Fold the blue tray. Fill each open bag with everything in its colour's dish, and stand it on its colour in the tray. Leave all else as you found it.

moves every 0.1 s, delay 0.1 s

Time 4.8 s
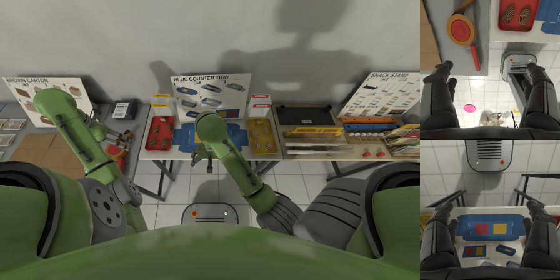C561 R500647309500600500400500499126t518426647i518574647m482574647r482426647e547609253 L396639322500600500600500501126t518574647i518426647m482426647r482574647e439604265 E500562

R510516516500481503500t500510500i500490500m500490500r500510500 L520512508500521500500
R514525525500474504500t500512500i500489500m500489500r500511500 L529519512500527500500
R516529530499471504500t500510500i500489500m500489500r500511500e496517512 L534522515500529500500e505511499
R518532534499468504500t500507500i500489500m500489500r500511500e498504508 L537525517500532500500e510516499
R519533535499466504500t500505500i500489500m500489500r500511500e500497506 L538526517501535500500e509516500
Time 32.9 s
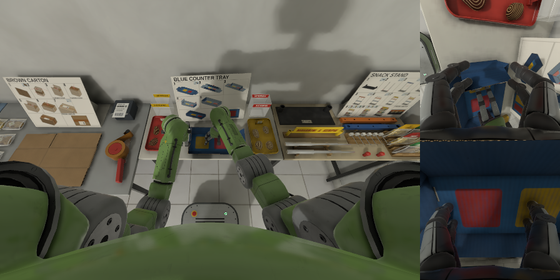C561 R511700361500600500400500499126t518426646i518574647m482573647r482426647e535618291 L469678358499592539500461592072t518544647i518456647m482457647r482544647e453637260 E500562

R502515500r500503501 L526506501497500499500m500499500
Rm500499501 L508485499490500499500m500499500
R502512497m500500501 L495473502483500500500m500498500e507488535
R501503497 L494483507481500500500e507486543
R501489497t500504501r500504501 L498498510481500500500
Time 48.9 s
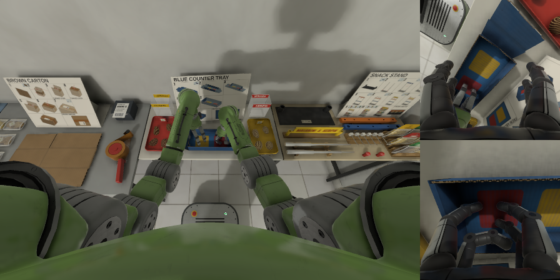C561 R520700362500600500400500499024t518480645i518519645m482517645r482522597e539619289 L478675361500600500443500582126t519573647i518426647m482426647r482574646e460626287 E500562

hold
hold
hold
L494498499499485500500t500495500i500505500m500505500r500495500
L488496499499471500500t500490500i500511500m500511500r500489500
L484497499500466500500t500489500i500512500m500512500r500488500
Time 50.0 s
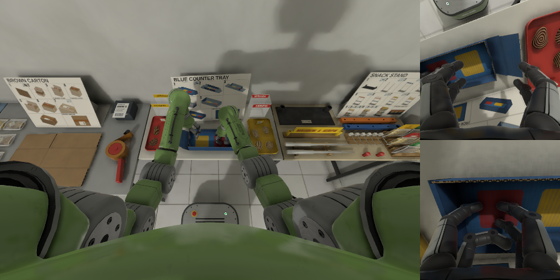C561 R520700362500600500400500499024t518480645i518519645m482517645r482522597e539619290 L467674360500600500403500525096t519558647i518446647m482446647r482554647e456625285 E500562

L444510500500484500500t500492499i500511500m500511500r500488500
L444516500t500492499i500511500m500511500r500488500
L460522500t500491500i500512500m500512500r500488500
L481525501t500491500i500512500m500512500r500488500
L494517501t500491500i500512500m500512500r500488500
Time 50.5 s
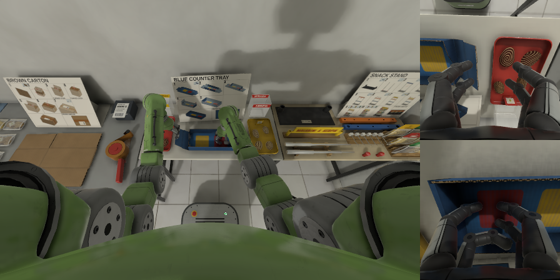C561 R520700362500600500400500499024t518480645i518519645m482517645r482522597e540619289 L442681359501600500400501500068t519546647i518462647m482462647r482537647e448627283 E500562

L500507500t500490500i500513500m500513500r500488500
Lt500488500i500506500m500506500r500494500
Lt500488500i500505500m500506500r500494500
Lt500488500r500497500
Lt500493498i500513496m500513496r500487496
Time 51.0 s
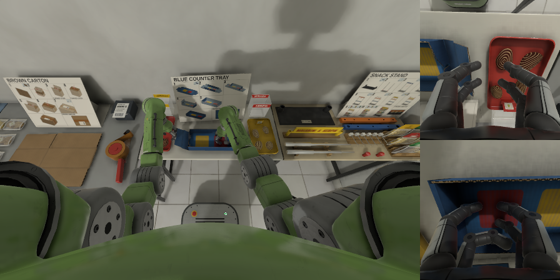C561 R520700362500600500400500499024t518480645i518519645m482517645r482522597e539619290 L440685359500600500400500500034t519528647i518477647m482477647r482523647e447628283 E500562

Lt500498500i500501500m500501500r500499500
Lt500498500
hold
hold
Lm500499500
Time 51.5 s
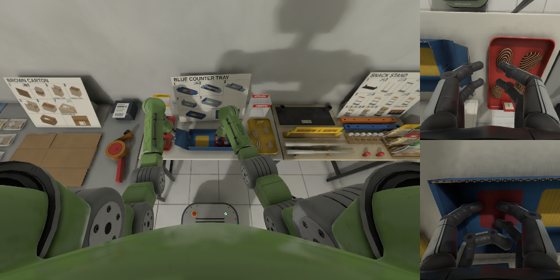C561 R520700362500600500400500499024t518480645i518519645m482517645r482522597e539619289 L440685359500600500400500500026t519521646i518479647m482479647r482521647e448628283 E500562

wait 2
Lr500487498
Lr500483494
Lr500483494
Lr500484492
Lr500485491
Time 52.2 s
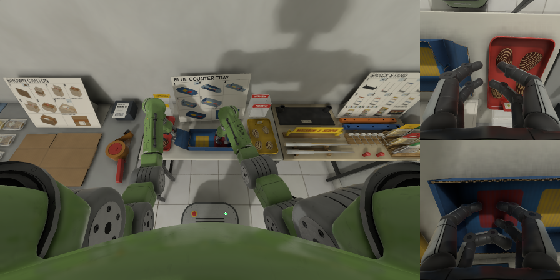C561 R520700362500600500400500499024t518480645i518519645m482517645r482522597e539619289 L440685359500600500400500500026t519521646i518479647m482479647r482504642e448628283 E500562

Lr500485491
Lr500486490
Lr500487489
Lr500491491
Lr500495492
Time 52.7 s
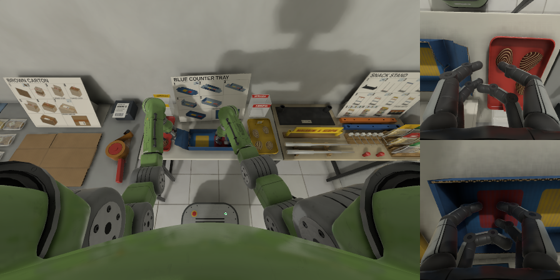C561 R520700362500600500400500499024t518480645i518519645m482517645r482522597e539619289 L440685359500600500400500500026t519521646i518479647m482479647r482483627e448628283 E500562

Lr500497494
Lr500498494
L504499500r500498494
L520499499500499500500r500499494e506502499
L538498499r500499494e511502499
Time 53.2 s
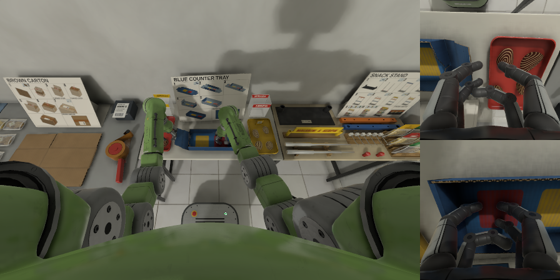C561 R520700362500600500400500499024t518480645i518519645m482517645r482522597e539619289 L441685359500600500400500500026t519521646i518479647m482479647r482478617e448628283 E500562

L545498499r500499494e513501500
L544501498i500491503m500494502r500499494e513500501
L536499499499500500500r500499494e510499502
L529499500i500498500r500500494
L523500500r500500494
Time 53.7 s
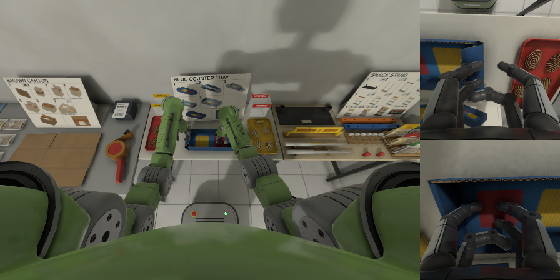C561 R520700362500600500400500500024t518480645i518519645m482517645r482522597e539619289 L461683359499600500400499499026t519521646i518479647m482479647r482477608e453628283 E500562

L518502500r500500494
L513506501r500501494
L510510500r500501494
L506513500500500502500m500499500
L504515500500500506500
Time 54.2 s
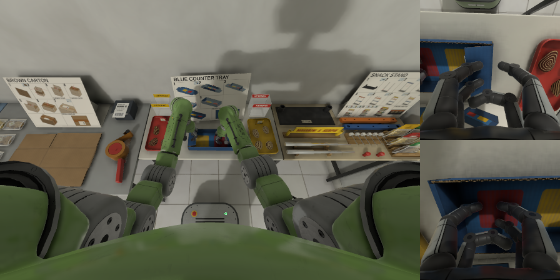C561 R520700362500600500400500500024t518480645i518519645m482517645r482522597e539619289 L469687359499600500400499499025t519521646i518480646m482480646r482478598e457628284 E500562

L503516500500500509500
L502516500500500511500
L502515500500500513500
L502513500501499514500
L502511501502494512500
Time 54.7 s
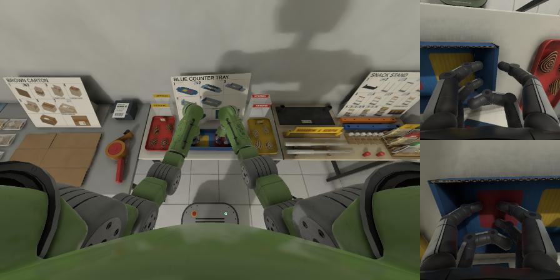C561 R520700362500600500400500500024t518480645i518519645m482517645r482522597e539619289 L469694359480598499402480499026t519521646i518480646m482479646r482478597e460628285 E500562

L500509502503488510500
L497504504506479506500
L495500505509472502500
L494498504510471500500
L493498503509473500500
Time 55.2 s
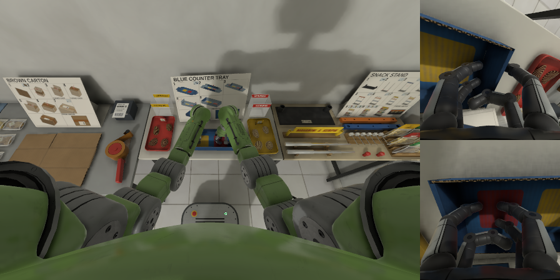C561 R520700362500600500400500500024t518480645i518520645m482517645r482522597e539619289 L468696361469595499411471464026t519522647i518480646m482472648r482478597e464627289 E500562

L493499502508477500500m500510498
L492500502506480500500m501514498
L494500502504487500500m501514497
L496500501502493499500m501513498
L496504501501496497500m501514497
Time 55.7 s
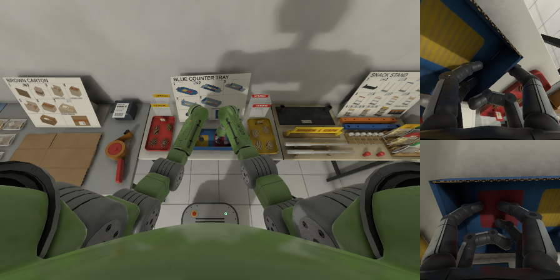C561 R520700362500600500400500500023t518481645i518520645m482517645r482522597e539619289 L467696361470595500427477436029t518524647i518480646m482469648r482478597e463627288 E500562

L496508501500498496500t500496499m502515497
L495512500500498497500
L495514500500498498500
L495516499499498498500
L495517499r500499504
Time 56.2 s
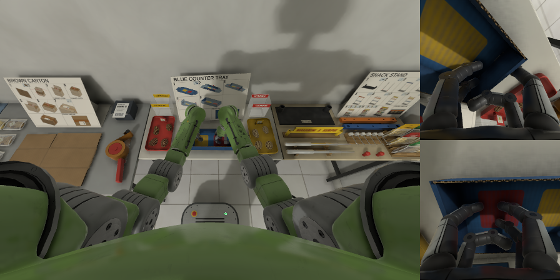C561 R519700363500600501400500500023t518482645i518521645m482517645r482522597e539619291 L467698363476597502426483435030t518526647i518480646m482472647r482478594e461627289 E500562

L494516498498497499500
Lr500500507
L495514498r500502508
L495511499496499501500r500503510
L496505498495504502500r500501506
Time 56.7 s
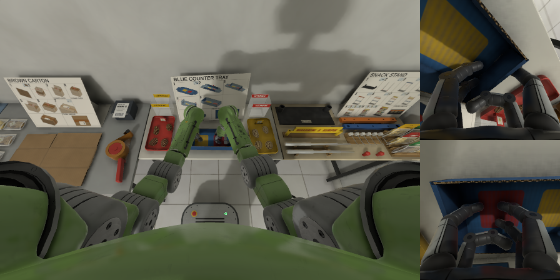C561 R520700363500600501400500500023t518482645i518520645m482517645r482522597e539619291 L467698363478598503426485435030t517526647i518480646m482472647r482477593e460628288 E500562

L498498498494511503500r500502508
L501497497492522501500r500502509
L503497495491532499500t500498499r500503509
L503496493491535496500r500503507
L503494494493532493500t500499500r500502502
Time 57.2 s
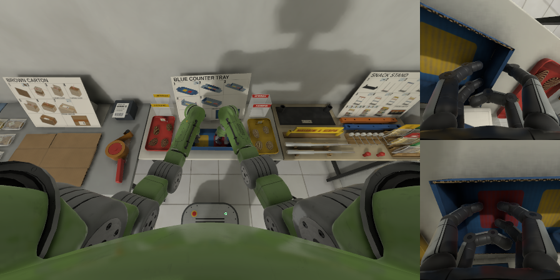C561 R520700362500600500400500500023t518481645i518520645m482516645r482522597e539619289 L468696360479598500405480475025t518521646i518479646m482483646r482480603e461628286 E500562

L502495497496520494500r500499496
Lr500498494
L500500500499501500500r500498495
hold
R502508496 L500497500500500499500
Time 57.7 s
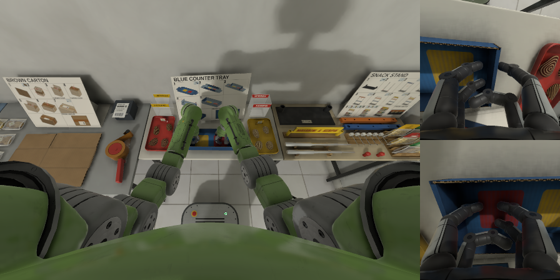C561 R520700362500600500400500500023t518481645i518520645m482516645r482522597e539619289 L469695359484599500402484492025t518520646i518479646m482484645r482479598e460628285 E500562

R502498496 L498485500499504495500
R502484496 L496471501499507491500
R501465497 L495462500500506490500e491496499
R504454497e503492493 L497461497500502491500e493496501
R520458492500502500500e502498498 L508474493500497494500e499495500
